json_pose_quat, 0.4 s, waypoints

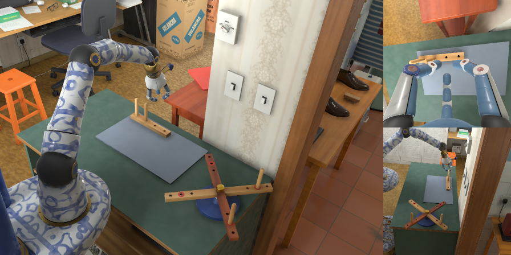R 688 160 216, 35 10 -93, -55 -78 -28, 26, tips 0 -21 146, 18 11 146, -19 10 147. Base. Camera -348 -728 1114, 65 44 -61, 61 -79 8
{"arm": {"position": [0.688, 0.160, 0.216], "rotation": [0.102, -0.932, 0.312, -0.152], "gripper": 0.026, "thumb": [0.000, -0.021, 0.146], "index": [0.018, 0.011, 0.146], "middle": [-0.019, 0.010, 0.147]}, "base": [0.000, 0.000, 0.000]}

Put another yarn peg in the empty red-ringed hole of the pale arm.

{"arm": {"position": [0.696, 0.242, 0.180], "rotation": [0.105, -0.952, 0.252, -0.139], "index": [0.019, 0.011, 0.147]}}
